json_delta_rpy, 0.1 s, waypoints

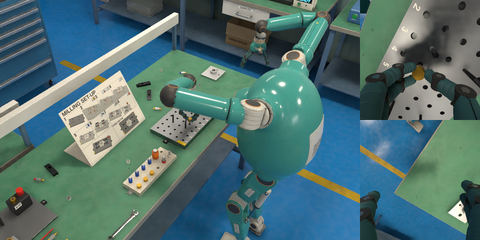R 284 -398 191, 1 1 -100, 78 63 1, 126, tips 0 -75 146, 12 74 147, -12 74 147. L 400 94 69, -4 -2 -100, 86 51 -5, 11, tips 0 14 145, 12 -14 146, -12 -13 146. Base. Camera -370 1297 1311, 43 -62 -66, -82 -58 1

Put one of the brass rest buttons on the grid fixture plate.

{"right": {"position": {"x": 0.3, "y": -0.3, "z": 0.2}, "rotation": {"roll": 0.1, "pitch": -0.5, "yaw": 0.0}, "thumb": {"thumb_x": 0.0, "thumb_y": 0.1, "thumb_z": 0.0}, "index": {"index_x": 0.0, "index_y": -0.1, "index_z": 0.1}, "middle": {"middle_x": 0.0, "middle_y": -0.1, "middle_z": 0.1}}, "left": {"position": {"x": -1.2, "y": 1.0, "z": -5.8}, "rotation": {"roll": 0.0, "pitch": 0.0, "yaw": -0.2}, "grip": 0.00, "thumb": {"thumb_x": 0.0, "thumb_y": -10.1, "thumb_z": -4.0}, "index": {"index_x": 0.0, "index_y": 9.9, "index_z": -3.5}, "middle": {"middle_x": 0.0, "middle_y": 7.5, "middle_z": -2.9}}, "base": {"forward": 0.2, "left": 0.3, "turn_left": 0.0}}
